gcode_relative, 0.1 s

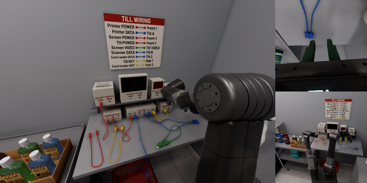R 452 395 1036, 50 -7 -87, 14 99 0, 27. Base. Head 60 24. Camera -123 82 1426, 46 79 -41, 86 -51 0

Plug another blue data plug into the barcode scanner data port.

G91 G1 X12.2 Y-7.0 Z-2.6 A0.1 B0.0 C-2.9 S26.6
